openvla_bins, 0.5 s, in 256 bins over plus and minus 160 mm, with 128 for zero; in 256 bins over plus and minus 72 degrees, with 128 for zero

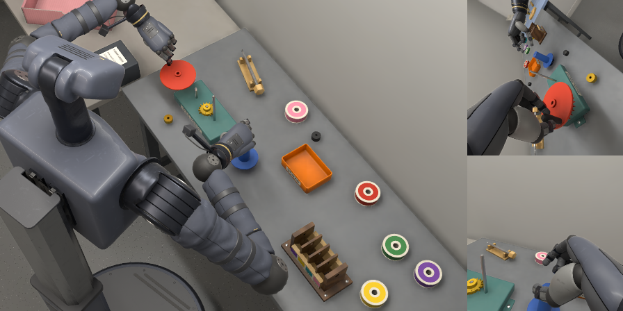R 6 -68 1911, -1 -13 99, 80 -60 -7, 21, tips 15 21 124, 15 72 125, 6 43 74, -10 40 66, -22 39 59. L -198 -291 2062, 33 39 86, -58 -63 51, 2, tips 16 -35 124, 16 -60 125, 6 -45 63, -10 -43 56, -22 -42 51. Base. Camera 1732, 0 -54 -84

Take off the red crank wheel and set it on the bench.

128 128 128 128 128 128 57 128 128 128 128 128 128 128 128 128 128 128 128 128 128 128 68 140 175 128 128 128 0 128 128 128 128 128 128 128 128 128 128 128 128 128 128 128 128 128 128
